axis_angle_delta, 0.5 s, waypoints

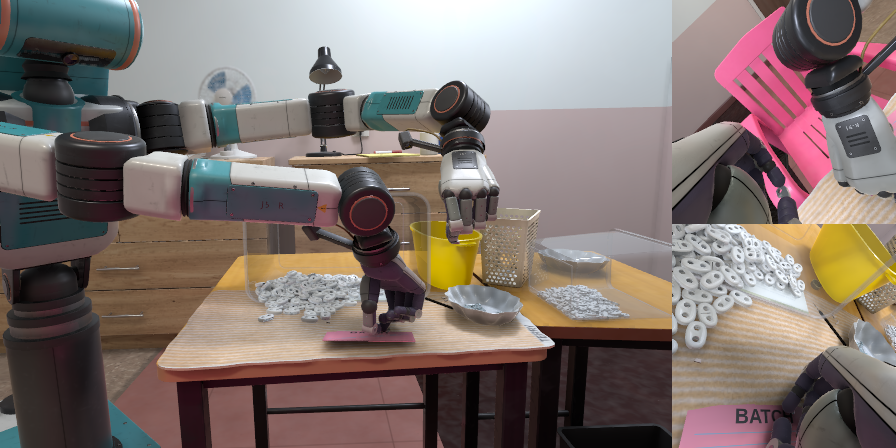R 603 268 0, 3 -20 -98, -12 97 -20, 0, tips 18 37 104, 19 59 104, 7 36 86, -8 32 78, -18 32 70. L 678 345 137, 0 0 -100, -57 82 0, 0, tips 18 -34 104, 18 -61 105, 7 -34 82, -8 -30 74, -18 -31 66. Camera 1015 -254 285, -68 71 -17, 73 69 -2

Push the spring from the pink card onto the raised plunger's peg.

right position: 0.0 -0.1 -0.1; gripper: 0.0; thumb: 0.0 0.1 0.0; index: 0.0 0.0 0.0; middle: 0.0 0.0 -0.1; ring: 0.0 0.0 -0.1; little: 0.0 0.0 0.0
left position: 0.0 0.0 0.0; gripper: 0.1; thumb: 0.0 -0.2 -0.1; index: 0.0 0.3 -0.2; middle: 0.0 0.0 0.0; ring: 0.0 0.0 -0.1; little: 0.0 0.0 0.0
